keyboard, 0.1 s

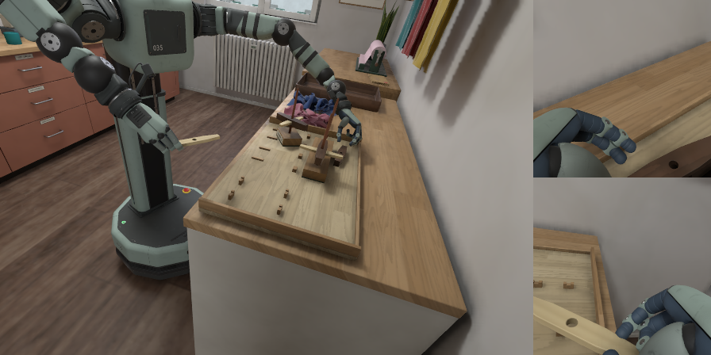R -161 305 526, 46 82 34, 63 -3 -78, 6, tips 15 24 91, 15 50 92, 5 37 54, -8 36 47. L 331 394 847, -26 79 -56, -90 1 43, 31, tips 12 -18 105, 20 -61 106, 5 -61 105, -8 -34 55. Base. Camera 1255, 7 57 82, 99 -12 0

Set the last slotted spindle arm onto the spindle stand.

R> x6 L> f7
